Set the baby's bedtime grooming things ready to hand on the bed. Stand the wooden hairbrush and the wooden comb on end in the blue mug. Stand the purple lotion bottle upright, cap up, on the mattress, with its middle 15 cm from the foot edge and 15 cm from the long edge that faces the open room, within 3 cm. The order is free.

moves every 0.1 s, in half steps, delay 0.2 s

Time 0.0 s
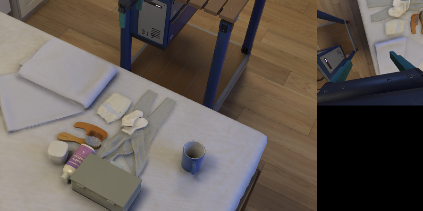C551 R494810611499600500451499413110e522650679

hold
R496504495500506497500
R492508484500516497500
R482520467500534493500
R473530450500550487500
R464538438500564483500
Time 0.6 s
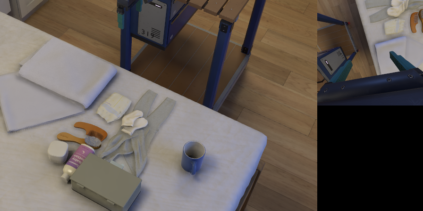C551 R493811610500600500447500415110e521650678

R462540431502570481495
R463542430506572482500
R463544430506572482488
R462544431509572482500
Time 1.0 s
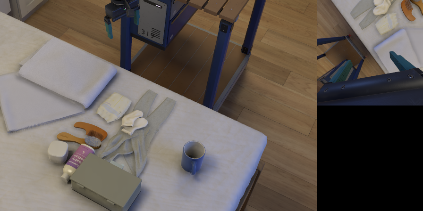C551 R487818599510600499419507442110e514656667

R459544432509570482485
R462544431512570481500
R462544431512570481493
R464544431514570481500e468562429
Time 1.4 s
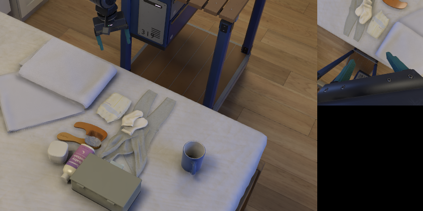C551 R480826587520598498404520483091e505665653

R462544431517568480493
R464546431520568480500
R460546433520568480493
R463548432523568480500
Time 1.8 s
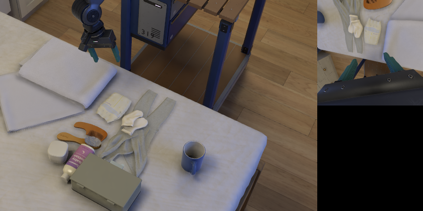C551 R474834574531595496408531526077e499676640

R462548434523566480493
R465550434526566479500
R464550435528564479493
R465550436531564478500
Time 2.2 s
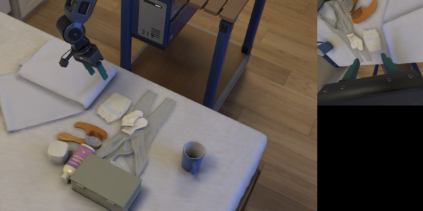C551 R467842563541591495432534565063e493689629

R465552436531562478500
R466554439533562480500
R467558438534562478500
R469560442536560479500
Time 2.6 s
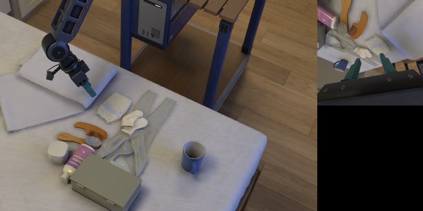C551 R461851551550586494467526591056e488705618

R469566444536556479500e474612455
R476564455528544483500
R483560470518528489500
R491542486
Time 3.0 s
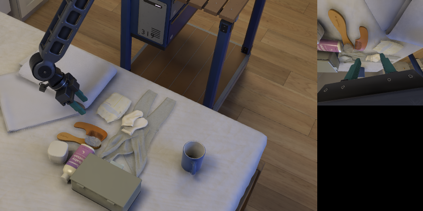C551 R455862541559580493504506600056e483724610

hold
R498506499
hold
R500500500
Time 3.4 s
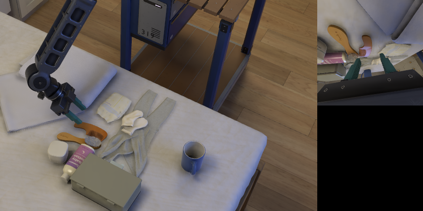C551 R453869538561579492513500599056e480735607

R500500500500500500491
R499510502500504500500
R496526505500508500500
R495544504500510500500
R496556502500508500500
R497552500
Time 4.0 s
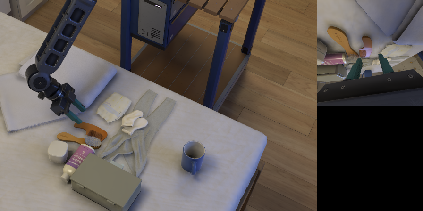C551 R453871538561579491515500599047e479736607

R499538502500502500500
R500522500
hold
hold
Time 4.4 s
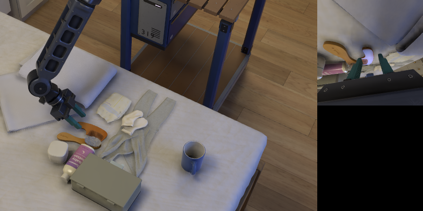C551 R452880539561579489518500598047e477742606

hold
R500500500
R500504500
R500508500
R500510500
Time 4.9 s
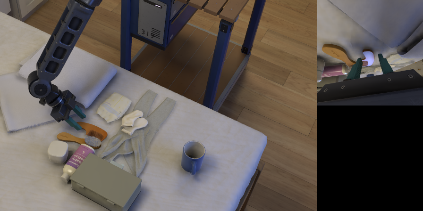C551 R452881538561579489518500598047e477743606

R500510500
R500510500
R500512500
R500512500
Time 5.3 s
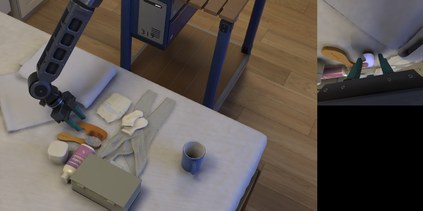C551 R452883538561579489518500598047e477744606

R500500500
hold
hold
hold
hold
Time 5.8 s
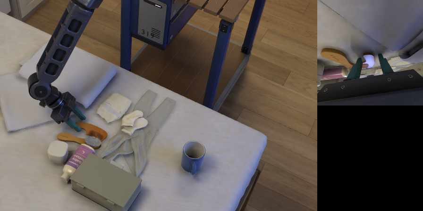C551 R452883538561579489518500598047e476745606

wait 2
R502498501
R502498501500500500460
R500498500500500500460
R500498500500500500460
R500498500500500500468
hold
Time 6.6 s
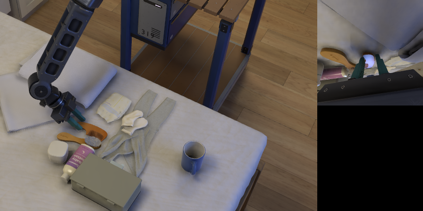C551 R452883538561579489518500598027e476745605

R500500500
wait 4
R500490500
R500478500
R501450498499498502500
R507426498496492505500
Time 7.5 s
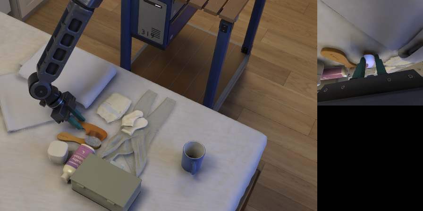C551 R452882539561579489519500598027e476744606

R518394493487478510500
R533380490478464519500
R553372480471450526500e573376520
R571378476466444529500e586376522
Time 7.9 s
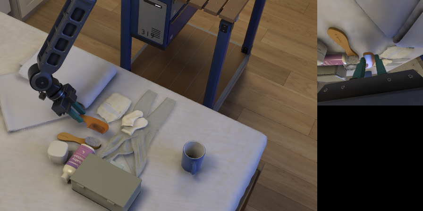C551 R454869538558581489511505599027e479734607

R587388468464442531500e589384524
R596400465464444531500e587392530
R606414459463444532500e583402532
R608424459463446532500e583412532
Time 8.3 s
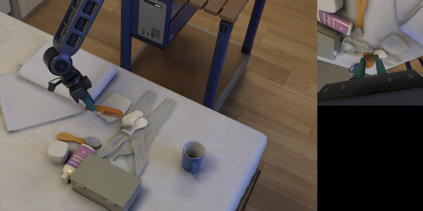C551 R466848533546588489476524594027e493713611

R611434456462446534500
R614442455461448536500
R613452452461448538500
R615458454461450538500
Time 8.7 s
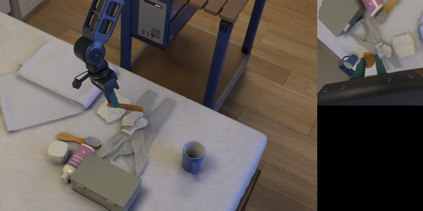C551 R486835526533593482441535572027e507696617

R613466452462452541500
R612470454460454543500
R610478453461454546500
R608480453462456547500
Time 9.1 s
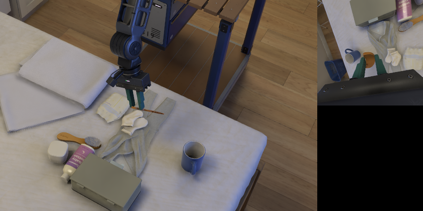C551 R506827517517593467414531542027e519686622

R608486453463458550500
R606488455462462551500
R605496454462464554500
R606502455463466552500
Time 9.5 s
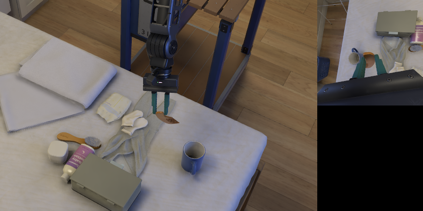C551 R525824509502586449401509511027e531683624

R609508454467472550500e643534479
R608514456472478541500e647546480
R592520464481488528500e625546483
R566518475e587536488
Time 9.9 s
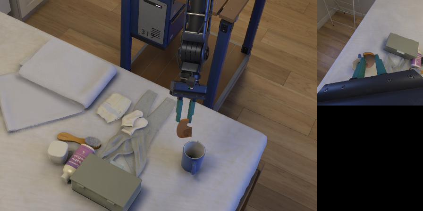C551 R544825500490572431403478492027e551685622

R535512486e545520494
hold
hold
hold
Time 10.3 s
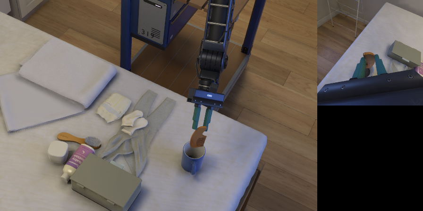C551 R555828496486566427405469490027e569692619

R500516500
R500534497
R500562497
R500576497
R500588497
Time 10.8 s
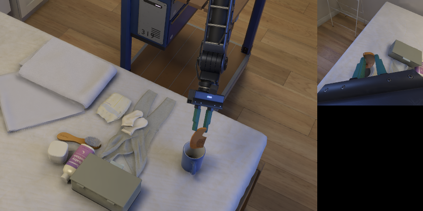C551 R555830496486566427405469490027e569694618

R501586496
R500576497
R500564500
R500544500
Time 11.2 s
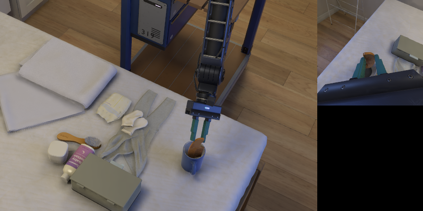C551 R555844495486566427405469491027e567703611

R501528498
hold
R500504500
hold
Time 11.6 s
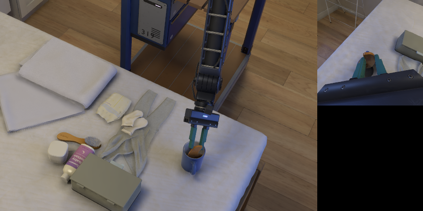C551 R555854495486566427405469491027e567709606

hold
R500502500
R500504500
R500508500
R500510500
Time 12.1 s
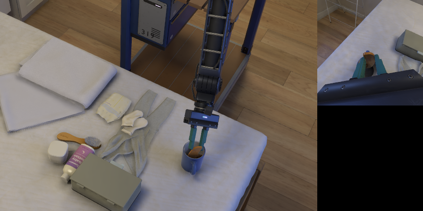C551 R555854495486566427405469490027e566710606

R500512500
R500512500
R502510501
R500500500
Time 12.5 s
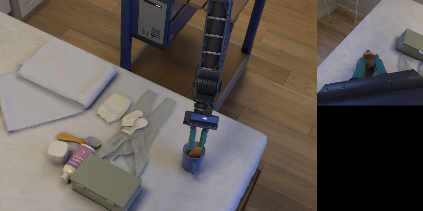C551 R555856495486566427405469490027e566711605

hold
hold
hold
hold
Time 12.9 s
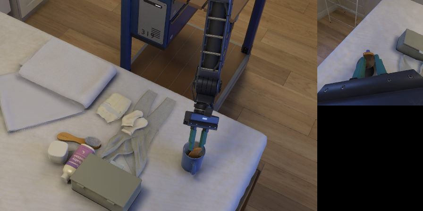C551 R555856495486566426405469490027e566711605

hold
R500500503500500500516
hold
hold
R500500500
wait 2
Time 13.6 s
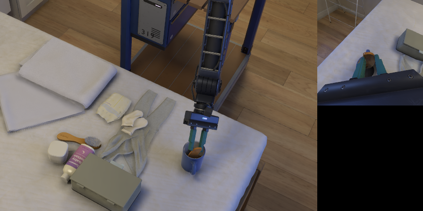C551 R555856495486566426405469491027e566711605

hold
hold
R504484515
R500468530501500498500
R469448534505504494500
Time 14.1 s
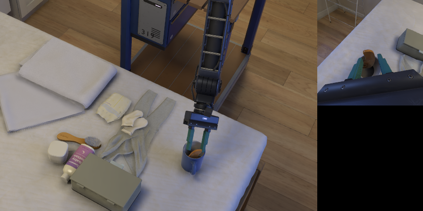C551 R555856495486566426405469490043e566711605

R426440525512510487500
R384448508517516480500
R363466493521518476500
R352484481521520476500
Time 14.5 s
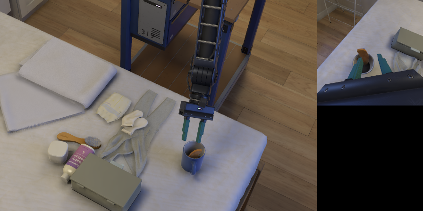C551 R548848500487570430404474493043e561703609

R349492475521520476500
R350498473522520477500
R348502469522522477500
R350504467524522478500
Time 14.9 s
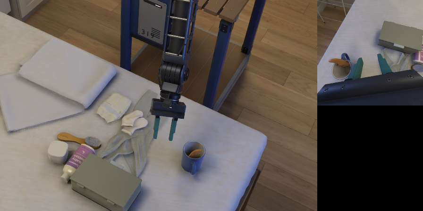C551 R523844497490580441401489502043e540699610

R350510467523524480500
R351512469523524480500
R354516468522524481503
R352518467523524482500e446588462
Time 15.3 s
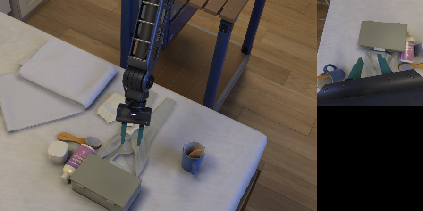C551 R496846492494588454401501516043e526706607

R352524467525524484500
R355528467524526485500
R355534467524526485500
R368542469521524488500
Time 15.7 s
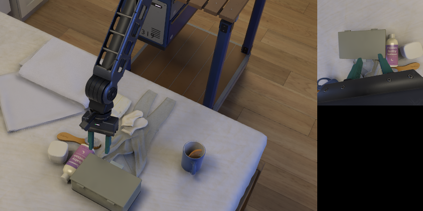C551 R470849486498595468405509531046e515721600

R380550470520522490500
R413552480512516494500
R444550485507508498500
R475532494501502498500
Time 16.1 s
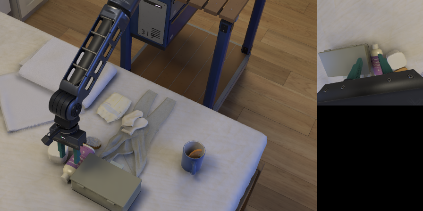C551 R447857480502598481412510546046e501747594

hold
hold
hold
hold
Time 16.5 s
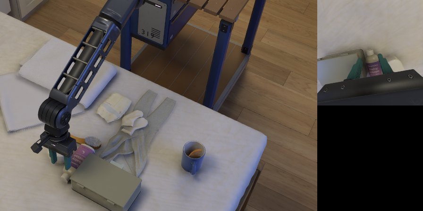C551 R441862479503599483413511548046e495762594

R502510497500500500491
R504524495500498500500
R505544494
R505556494500496500500
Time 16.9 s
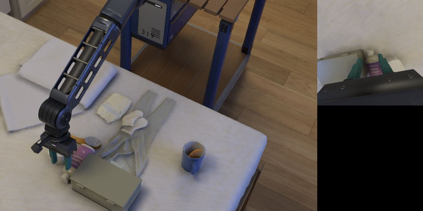C551 R442863479503598483413511548046e495762594

R506566495
R505566496
R507562498
R507556498
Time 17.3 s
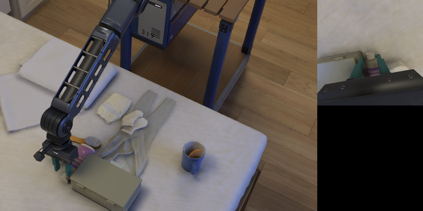C551 R443873478503599483412511546037e494771593

R505542496
R503528500
R500512500
hold
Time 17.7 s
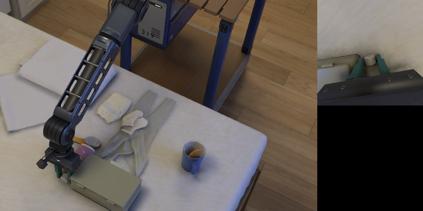C551 R444882478503599483412511546037e493781593

R500502500
R500500500500500500463
hold
hold
hold
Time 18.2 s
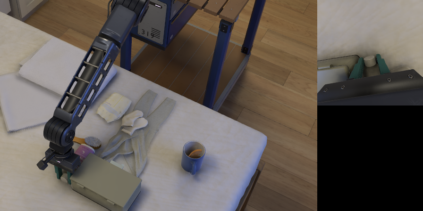C551 R444883478503598483412511546037e493782594

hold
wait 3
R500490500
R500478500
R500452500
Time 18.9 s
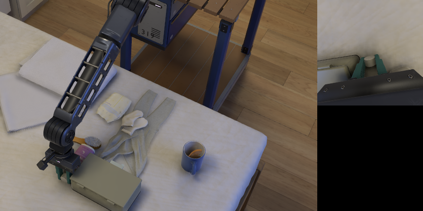C551 R444883478503598483412511546028e493782594

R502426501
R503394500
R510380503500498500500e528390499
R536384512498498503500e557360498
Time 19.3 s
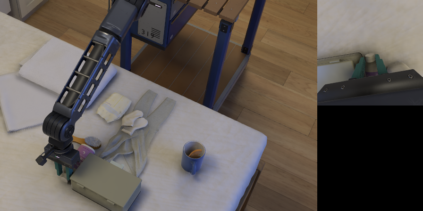C551 R444874478503598483412511546030e494775593

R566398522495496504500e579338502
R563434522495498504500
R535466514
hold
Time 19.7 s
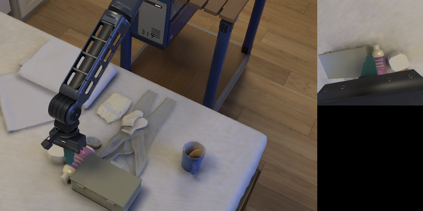C551 R451855480502598480411511544000e502752593

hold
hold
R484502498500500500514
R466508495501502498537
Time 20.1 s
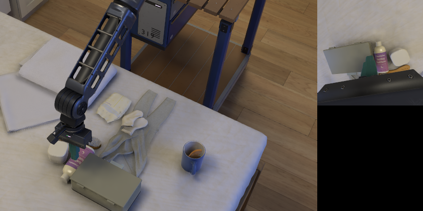C551 R453853481501598480411510544000e506744594

R442522491504502498500
R434540488505504496500
R448568489
R472590491504502498500
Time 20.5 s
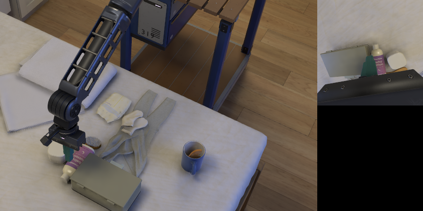C551 R447855480502598481411510545000e503749593

R496602492
R502600494
R508586496
R507570498
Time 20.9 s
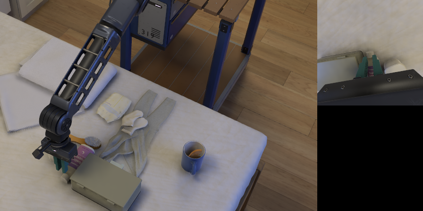C551 R442870478503599484412510547026e495769593

R505548496
R502530497
R501514498
hold
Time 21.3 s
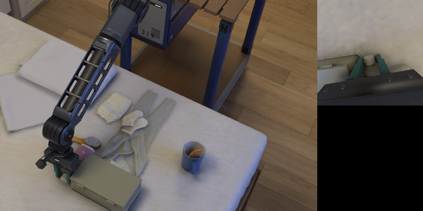C551 R443882478503599484412510547037e494782593

hold
R500500500500502500463
hold
hold
hold
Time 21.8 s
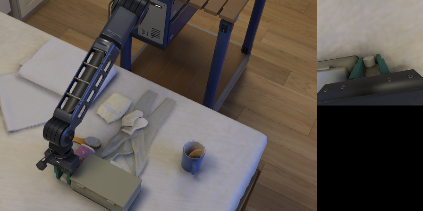C551 R443883477503599483412510547037e493784594

hold
hold
R502498501
hold
hold
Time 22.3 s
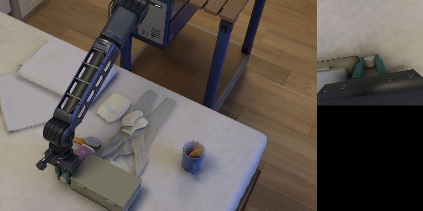C551 R443883477503599483412510547029e493784593

hold
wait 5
R500488500
R500476500
R501450498
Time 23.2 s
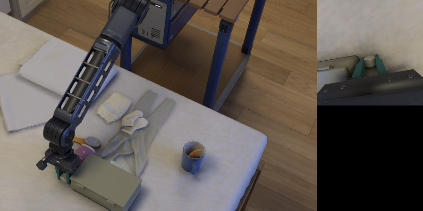C551 R443883478503599483412510547029e494783593

R502428501
R502396501
R509378504500498500500e527388498
R536380512497498500500e557358498
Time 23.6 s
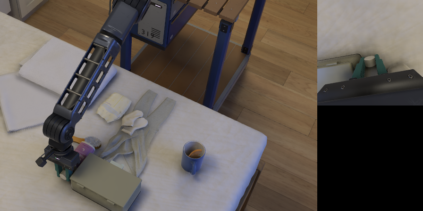C551 R443877477502598483412510547029e495776593

R568396523495496504500
R600414533491494506500
R617428540487494508500
R628440543481494508500
